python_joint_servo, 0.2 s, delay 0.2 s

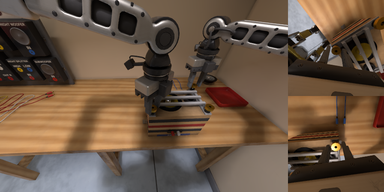R joints 108 43 -98 86 -77 95 -148, 495 -230 1063, 0 0 -100, 18 -98 0, 36. L joints 128 6 -111 100 127 -72 125, 353 -31 1062, 0 1 -100, 71 -70 0, 36. Torso joints 420. Base. Head 0 40. Camera 125 0 1303, 77 0 -64, 0 -100 0
right.servo_j([1.878, 0.749, -1.706, 1.502, -1.353, 1.663, -2.579])
right.gripper.move(0.036)
left.servo_j([2.237, 0.113, -1.939, 1.746, 2.210, -1.248, 2.188])
left.gripper.move(0.036)
torso.move(0.420)
base.move(0.000, 0.000, 0.000)
head.move(-0.002, 0.700)

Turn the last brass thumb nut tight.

right.servo_j([1.877, 0.750, -1.706, 1.506, -1.353, 1.662, -2.575])
right.gripper.move(0.000)
left.servo_j([2.234, 0.120, -1.939, 1.752, 2.206, -1.240, 2.188])
left.gripper.move(0.000)
